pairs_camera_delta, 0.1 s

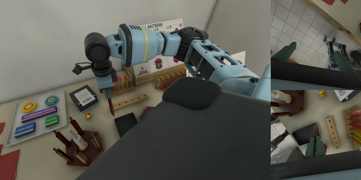R -111 19 515, 1 69 72, -26 -70 67, 5. L -434 326 30, -1 69 72, 71 -51 49, 110. Base. Head -45 46. Camera 1394, 0 -69 -72

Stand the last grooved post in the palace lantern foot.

R: position x=-41 y=+31 z=-27 rotation rx=+0.0 ry=-13.5 rz=-14.1 grip=-5 | L: position x=+0 y=+0 z=+0 rotation rx=+0.1 ry=+0.0 rz=+0.0 | base forward=+0 left=+0 turn_left=+0.0
